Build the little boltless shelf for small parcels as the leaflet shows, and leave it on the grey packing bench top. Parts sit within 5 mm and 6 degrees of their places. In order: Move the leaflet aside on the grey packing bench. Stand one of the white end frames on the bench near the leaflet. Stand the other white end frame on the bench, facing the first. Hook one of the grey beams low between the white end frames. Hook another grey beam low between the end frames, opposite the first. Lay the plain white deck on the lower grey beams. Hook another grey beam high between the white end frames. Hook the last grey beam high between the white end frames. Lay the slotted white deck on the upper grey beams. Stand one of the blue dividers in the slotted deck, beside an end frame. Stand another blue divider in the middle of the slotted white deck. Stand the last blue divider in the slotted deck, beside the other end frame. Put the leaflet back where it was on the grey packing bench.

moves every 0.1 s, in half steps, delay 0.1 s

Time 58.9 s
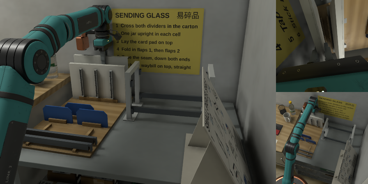C522 R455580553500600502474502403015

hold
R499494496
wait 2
R500460494504500499500
R499422488508500500500
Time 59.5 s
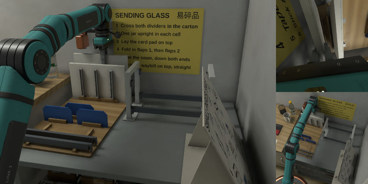C522 R455579553500600502474502403015

R497376480514500498500
R493354475518500497500
R492342471521500494500
R495342464523504494500
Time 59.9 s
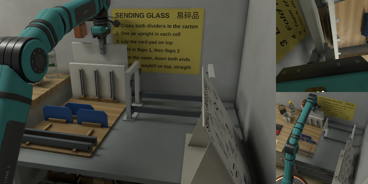C522 R454562551501600509474509404015

R503360448524518498500
R515384432521536503500
R526424421513556509500
R533454417507566514500
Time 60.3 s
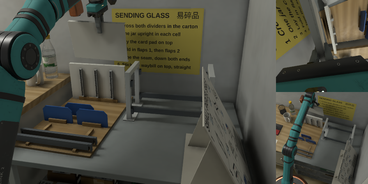C522 R454537543505597522466522409015

R538478417502572517500
R539482416502574518500
R538480417501574517500
R540482419503574517500
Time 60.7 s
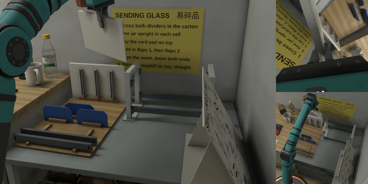C522 R461531527505597522425519436015

R541482423504574518500
R544486426505574519500
R547486433504574519500
R551490438507574519500
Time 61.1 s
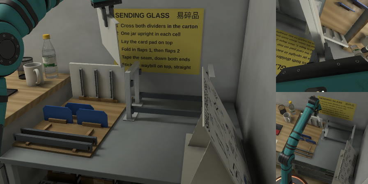C522 R467529516504598522405511471015

R553490445507574518500
R554492448509572519500
R558492453509572518500
R560494458509572519500
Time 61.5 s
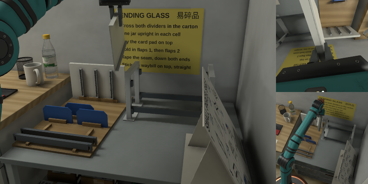C522 R477528506503597524401499516015

R561498467511572518500
R563500470512572519500
R567500473512572518500
R569500474512572518500
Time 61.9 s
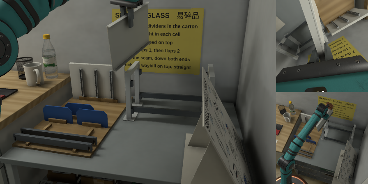C522 R487528500503596528419486556015

R570502476511572519500
R568504479512572519500
R571506480513572519500
R574508482513572521500
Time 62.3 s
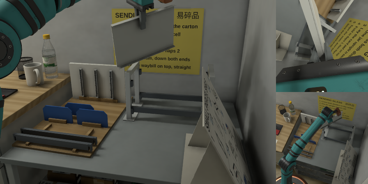C522 R500529496505594533453473584015

R577510487515570521500
R577516493514568523500
R570540507515560519500
R559566520515548517500
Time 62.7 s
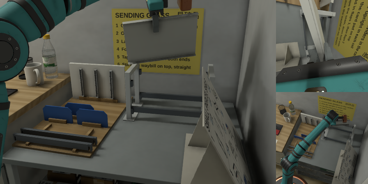C522 R515532494508592538502461592015

R541592535515528509500
R525604541512512502500
R512610547510502498500
R508608545509500496500
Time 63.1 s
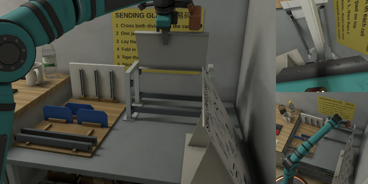C522 R522546499509589544520455587015

R506600544509500496500
R507586537509500496500
R503570530508498498500
R503554524508498498500
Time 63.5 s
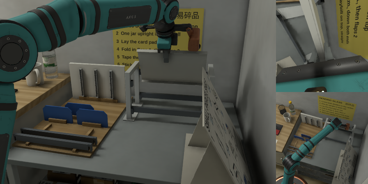C522 R524566508512586549520450584015

R502538516
R500524508505500497500
hold
R498502500
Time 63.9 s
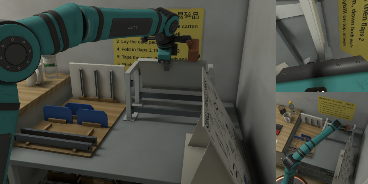C522 R525573511512585551519447583015

hold
hold
hold
hold
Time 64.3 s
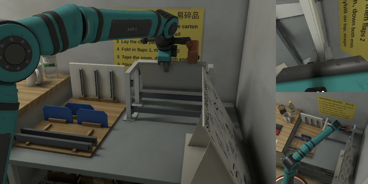C522 R525574511512585552519447582015

hold
R498496498
R496496499
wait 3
R499500496510500498500
R499508496518500496500
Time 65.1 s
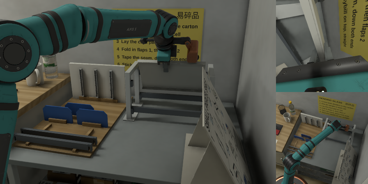C522 R524574511512585552519447582015

R498522492525500494500
R495536489527502494500
R497558484527502494500
R494570481527500494500
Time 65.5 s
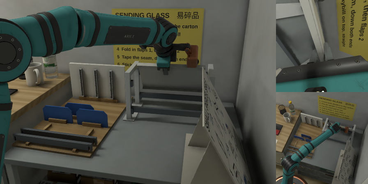C522 R524578510514577562517436575015

R493572479529500493500
R492560475533500492500
R491542471537500490500
R493530469539500491500
